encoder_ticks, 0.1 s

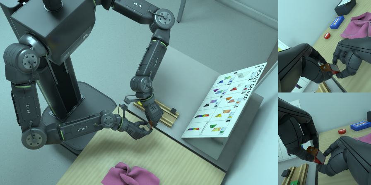R joints 24 36 -57 105 -10 -38 123, 536 -45 90, 36 76 -55, 91 -41 3, 10, tips 13 23 104, 13 54 106, 5 38 53, -9 36 47, -18 35 43. L joints 75 21 -98 98 33 -62 75, 538 -32 123, 7 -4 -100, -94 32 -8, 9, tips 13 -24 104, 13 -55 105, 6 -38 53, -9 -36 47, -18 -35 43. Torso joints 775. Base. Camera 700 -488 1292, -22 41 -88, 83 55 5
2325,2453,1402,3243,1939,1618,3451,10,13,23,104,13,54,106,5,38,53,-9,36,47,-18,35,43,2900,2288,936,3164,2425,1345,2903,9,13,-24,104,13,-55,105,6,-38,53,-9,-36,47,-18,-35,43,775,0,0,2048

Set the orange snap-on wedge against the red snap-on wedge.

2325,2453,1402,3244,1939,1617,3451,0,14,37,100,15,40,101,5,38,53,-9,35,47,-18,35,43,2898,2291,939,3165,2428,1351,2903,0,13,-26,104,13,-53,105,6,-38,53,-9,-35,47,-18,-35,43,775,0,0,2048
